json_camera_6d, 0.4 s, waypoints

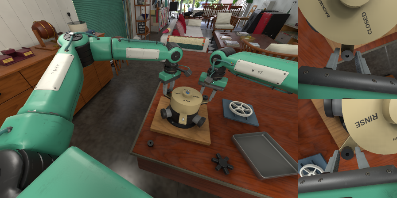R 293 -10 603, 0 74 67, -86 -35 38, 38. L 106 -47 644, 1 74 67, -79 41 -45, 38. Base. Camera 557, 0 -75 -67
{"right": {"position": [0.293, -0.010, 0.603], "rotation": [-0.516, 0.571, -0.639, -0.857, -0.346, 0.383], "gripper": 0.038}, "left": {"position": [0.106, -0.047, 0.644], "rotation": [0.609, 0.525, -0.594, -0.793, 0.415, -0.446], "gripper": 0.038}, "base": [0.000, 0.000, 0.000]}

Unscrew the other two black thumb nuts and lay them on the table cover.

{"right": {"position": [0.293, -0.010, 0.604], "rotation": [-0.991, 0.085, -0.106, -0.135, -0.659, 0.740], "gripper": 0.038}, "left": {"position": [0.106, -0.046, 0.644], "rotation": [-0.238, 0.650, -0.722, -0.971, -0.150, 0.185], "gripper": 0.038}, "base": [0.000, 0.000, 0.000]}
